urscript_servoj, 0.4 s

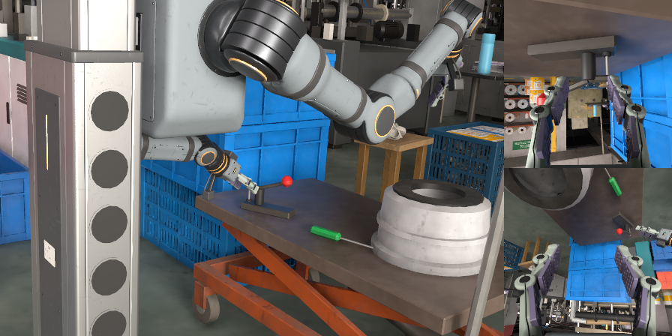R joints 58 -7 70 29 -107 -49, 666 -39 407, 24 54 -80, -92 38 -2, 70. L joints -9 33 90 9 -30 29, 560 443 90, 79 20 -58, -24 97 0, 50. Torso joints 447. Camera -508 -944 594, 60 76 -25, 79 -61 6
servoj([1.0162, -0.1215, 1.2241, 0.5052, -1.8590, -0.8502]) # right
rq_move(87) # right
servoj([-0.1495, 0.5832, 1.5736, 0.1627, -0.5165, 0.5111]) # left
rq_move(135) # left
set_torso([0.447])

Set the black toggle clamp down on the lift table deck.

servoj([1.0167, -0.1218, 1.2221, 0.5033, -1.8573, -0.8507]) # right
servoj([-0.3355, 0.7285, 1.7873, 0.0754, -0.5558, 0.7673]) # left
rq_move(86) # left
